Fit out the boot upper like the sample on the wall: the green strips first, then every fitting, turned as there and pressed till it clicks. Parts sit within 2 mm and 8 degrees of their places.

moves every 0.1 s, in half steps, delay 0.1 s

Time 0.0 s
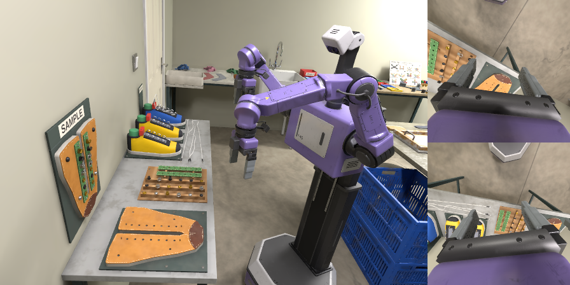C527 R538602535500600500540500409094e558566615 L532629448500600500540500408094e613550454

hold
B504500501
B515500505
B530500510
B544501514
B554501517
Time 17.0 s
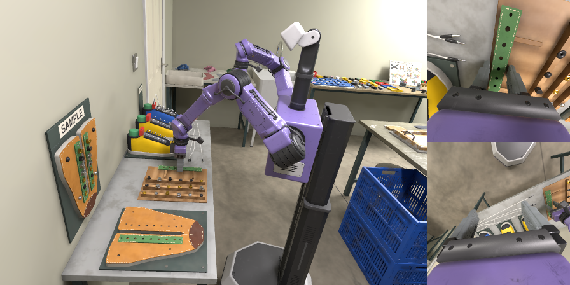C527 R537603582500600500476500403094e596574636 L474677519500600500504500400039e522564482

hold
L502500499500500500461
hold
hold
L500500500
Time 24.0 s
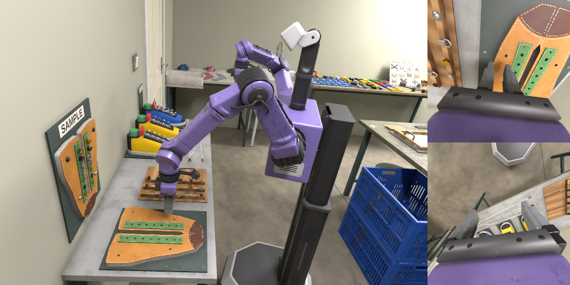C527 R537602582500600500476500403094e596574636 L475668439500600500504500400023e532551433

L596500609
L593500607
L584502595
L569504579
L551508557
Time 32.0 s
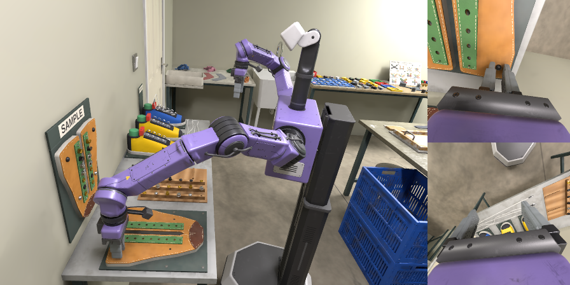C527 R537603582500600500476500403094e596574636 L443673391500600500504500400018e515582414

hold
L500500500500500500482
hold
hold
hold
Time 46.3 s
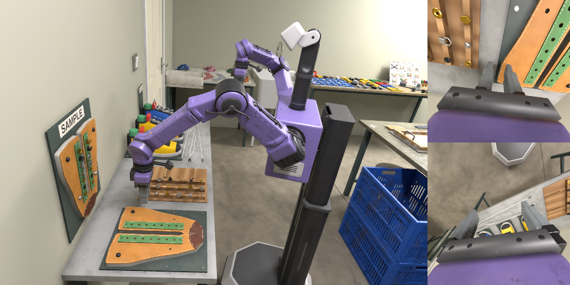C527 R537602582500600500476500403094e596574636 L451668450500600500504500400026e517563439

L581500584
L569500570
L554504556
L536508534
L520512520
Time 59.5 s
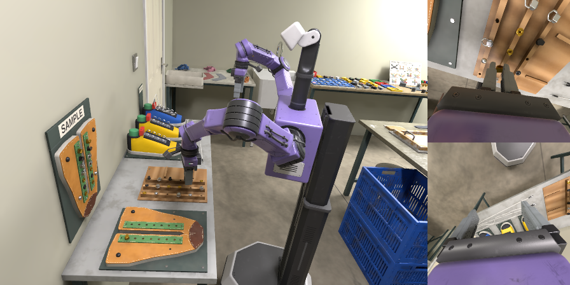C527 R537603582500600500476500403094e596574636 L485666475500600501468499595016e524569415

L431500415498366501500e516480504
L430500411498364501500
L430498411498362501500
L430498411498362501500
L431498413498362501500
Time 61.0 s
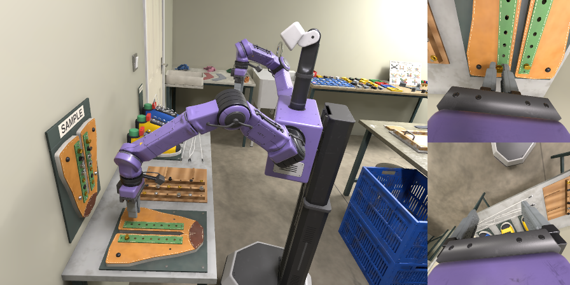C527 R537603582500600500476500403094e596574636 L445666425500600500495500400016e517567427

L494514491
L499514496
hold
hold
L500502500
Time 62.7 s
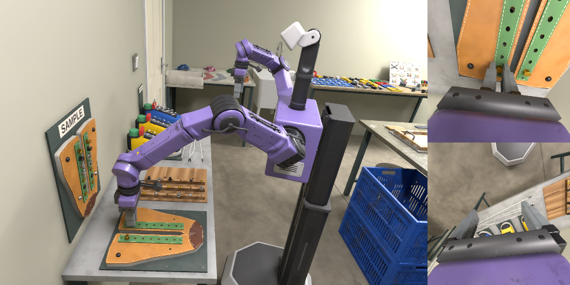C527 R537603582500600500476500403094e596574636 L444673423500600500504500400016e514571428

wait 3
L500508500
L500514500
L500524500
L500532500
L500534500
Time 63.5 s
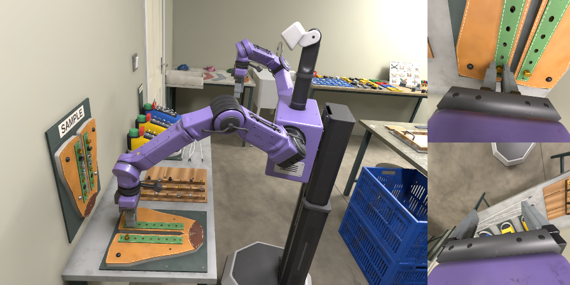C527 R538602582500600500476500403094e596574636 L444674423499600500504500400016e513572428

L500528500
L502514499
L502500499
L502496499
hold
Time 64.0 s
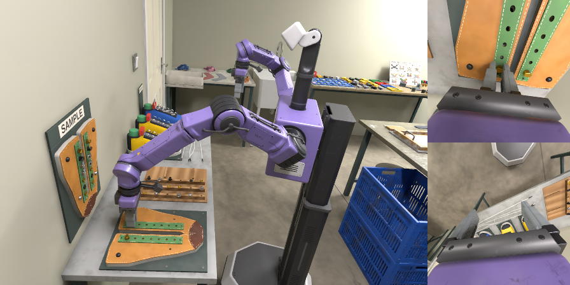C527 R538603582500600500476500403094e596574636 L444674423499600500504500400016e513572428

hold
hold
hold
L500496500500500500510
L500496500500500500505
hold
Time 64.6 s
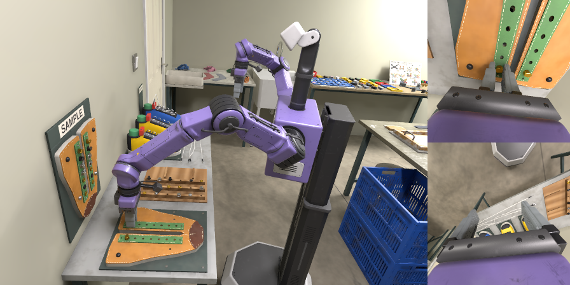C527 R537602582500600500476500403094e596574636 L444674423499600500504500400026e514571428

L500494500
L501486502
L502474506
L506468513500500500505
L515472541
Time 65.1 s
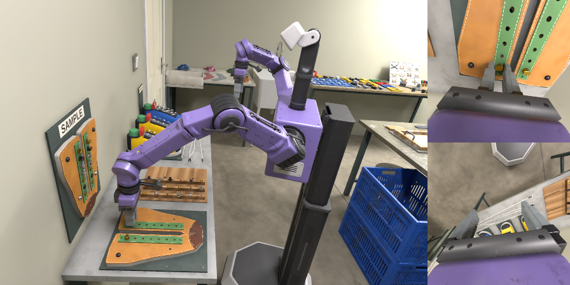C527 R537603582500600500476500403094e596574636 L444671423499600500504500400021e514570428

L524482572
L533492601
L538498618e512466551
L543500627
L543500629
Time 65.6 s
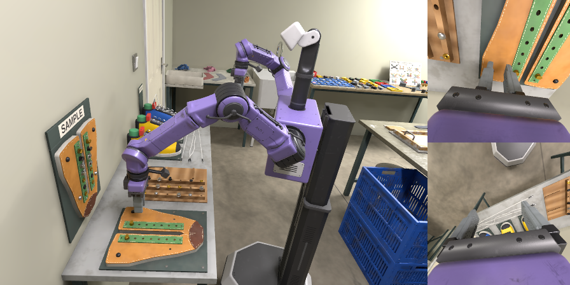C527 R537603582500600500476500403094e596574636 L449668438499600500504500400026e517563435

L545500629
L545500629501502498500
L543500629
L543500629
L542500625
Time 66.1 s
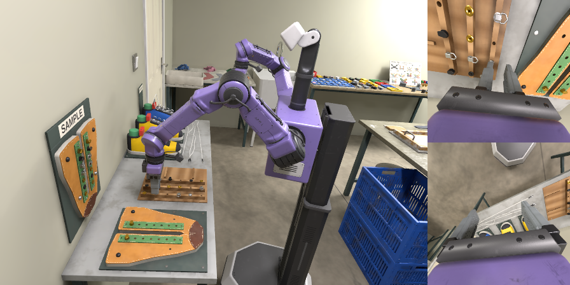C527 R537602582500600500476500403094e596574636 L457668465500600500504500400026e519558449

L541500620
L535502600
L528504580
L518508551
L510512528
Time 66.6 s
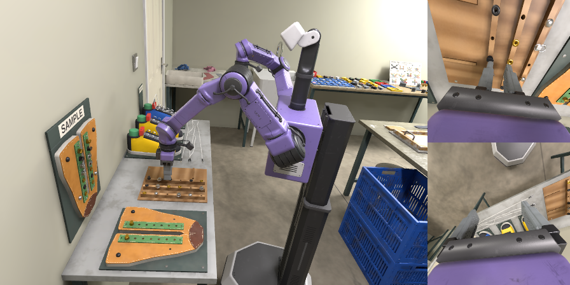C527 R537603582500600500476500403094e596574636 L465668488500600500503500400026e522556463

L503512512
L499510504
L498506501
L500504500
hold
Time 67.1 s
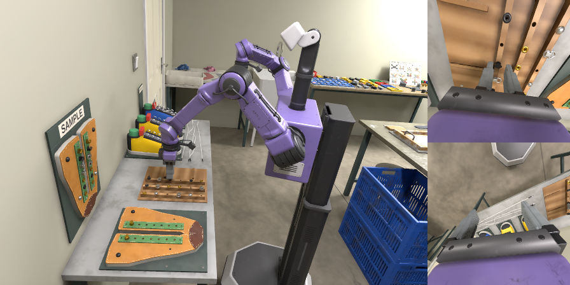C527 R537603582500600500476500403094e596574636 L466670492500600500503500400026e521558465

hold
hold
L500506500
L500512500500498500500
L500516500
L500518500
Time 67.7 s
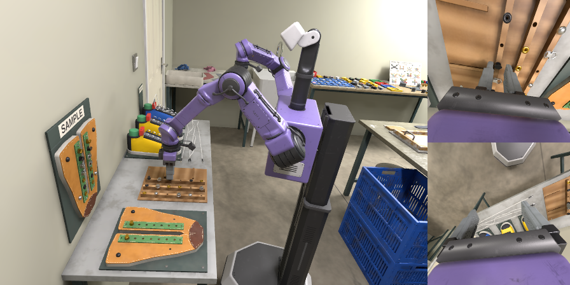C527 R537603582500600500476500403094e596574636 L466671492500600500504500400026e521558465

L500516500500498500500
L500512500
L500508500
hold
hold
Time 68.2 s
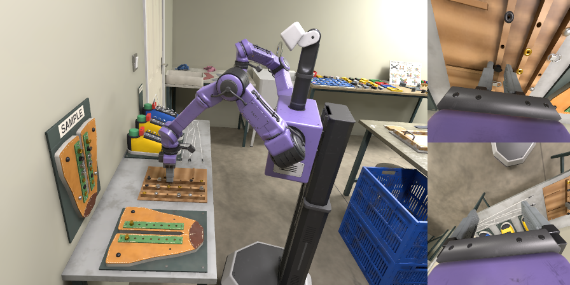C527 R537603582500600500476500403094e596574636 L466674492500600500505500400026e520559466

hold
L502500499500500500474
hold
hold
L500500500
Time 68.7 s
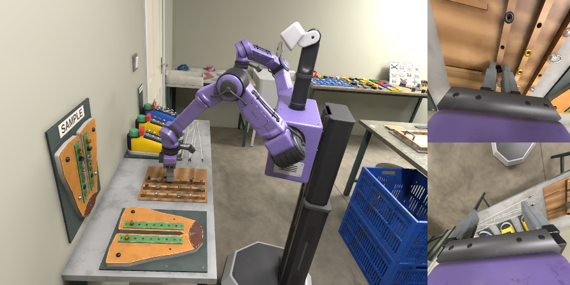C527 R537603582500600500476500403094e596574636 L466674492500600500505500400016e520560466

L500496500
L500490500
L500480500
L500466500
L497458490
L495458474
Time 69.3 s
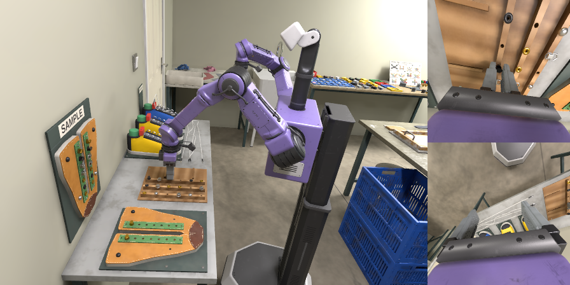C527 R537603582500600500476500403094e596574636 L466671492500600500505500400016e521558466

L489466445
L485480413e503488441
L480492387e498494430
L479500375e496500424
L476500372e497502426
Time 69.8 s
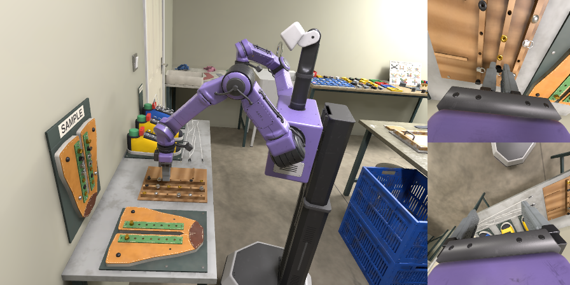C527 R537603582500600500476500403094e596574636 L464665477500600501505501400016e523555457

L476500372498500501500e497506428
L475500370
L477500369
L477500369
L477500369
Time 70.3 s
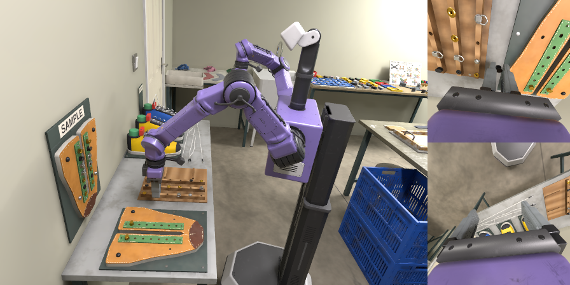C527 R537603582500600500476500403094e596574636 L459665450500600501505501400016e522556442

L478500371
L478500371
L478500371498502501500
L477502376
L480502387
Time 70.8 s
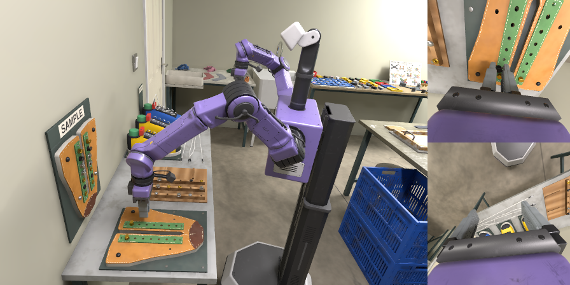C527 R537603582500600500476500403094e596574636 L454665424500600500504500400016e522561428

L483504407
L489506435
L494510462
L497514482
L498512492
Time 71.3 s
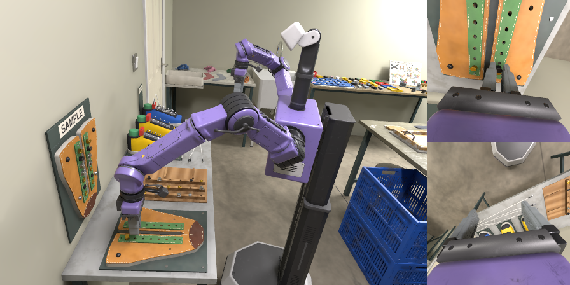C527 R537602582500600500476500403094e596574636 L451667408500600500504500400016e521567420

L499510498
L500506500
L501504502
hold
hold
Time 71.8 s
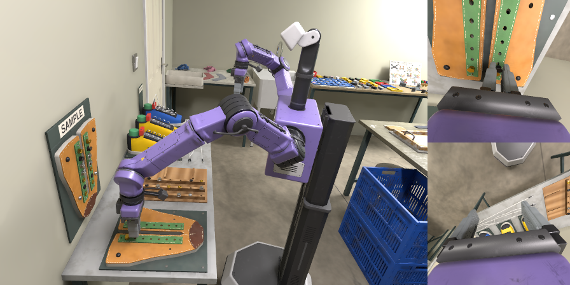C527 R537603582500600500476500403094e596574636 L451669407500600500504500400016e521568420

hold
L500500500
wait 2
L500506500
L500514500
L500518500e497512490
L500518500e497512490
L500516500e498510492
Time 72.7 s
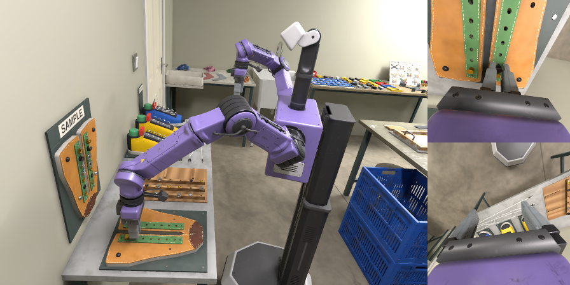C527 R537603582500600500476500403094e596574636 L451670407500600500504500400016e520569420

L499516498e495508497
L500512500e496506499
L500510500e496506499
Le498502501
hold
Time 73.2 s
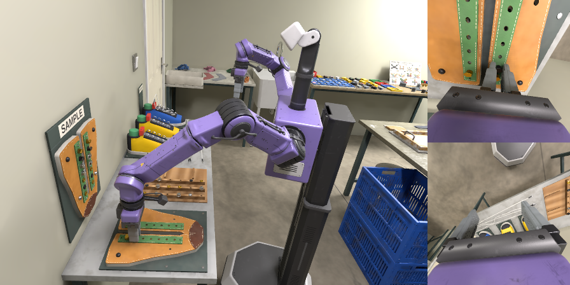C527 R537603582500600500476500403094e596574636 L451673407500600500504500400016e519571419

hold
L500508500
L500514500
L500522500
L500532500
hold
